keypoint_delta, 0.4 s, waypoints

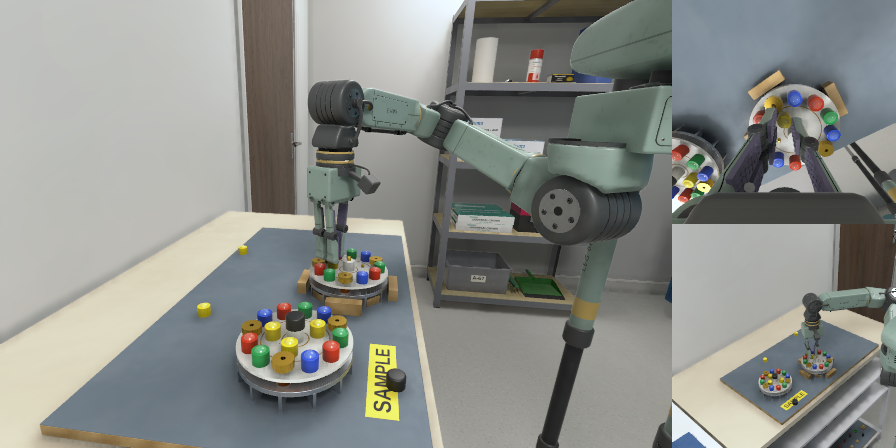R -1 222 590, 0 100 0, 65 0 76, 18. Base. Camera 315, 1 28 96, 100 -2 0

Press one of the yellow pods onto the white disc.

R500503500503500503497500497 B500500500
